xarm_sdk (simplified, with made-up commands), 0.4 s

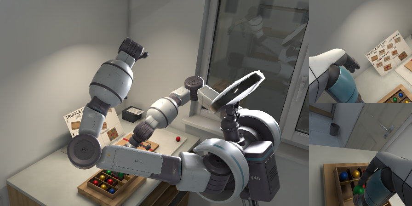R 575 175 980, -3 5 -100, 55 84 2, 13, tips 21 34 153, 23 80 155, 9 54 84. L 620 192 1435, 0 0 -100, -100 0 0, 119, tips 21 14 152, 30 -130 154, 6 -130 154. Base. Camera -295 1077 1971, 55 -72 -42, -77 -63 7
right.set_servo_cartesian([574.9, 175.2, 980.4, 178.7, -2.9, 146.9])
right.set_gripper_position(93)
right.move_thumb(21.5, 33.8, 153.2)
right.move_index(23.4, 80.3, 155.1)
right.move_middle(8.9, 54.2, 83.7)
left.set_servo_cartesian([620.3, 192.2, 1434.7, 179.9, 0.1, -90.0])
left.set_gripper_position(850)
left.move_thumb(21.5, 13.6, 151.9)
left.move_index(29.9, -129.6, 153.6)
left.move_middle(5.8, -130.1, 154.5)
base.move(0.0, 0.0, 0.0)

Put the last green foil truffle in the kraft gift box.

right.set_servo_cartesian([562.4, 195.0, 972.3, 178.4, -3.3, 147.3])
right.set_gripper_position(0)
right.move_thumb(22.2, 39.3, 152.2)
right.move_index(24.0, 75.6, 154.0)
right.move_middle(8.8, 54.2, 83.5)
left.set_servo_cartesian([620.1, 191.7, 1434.9, 179.9, 0.1, -90.0])
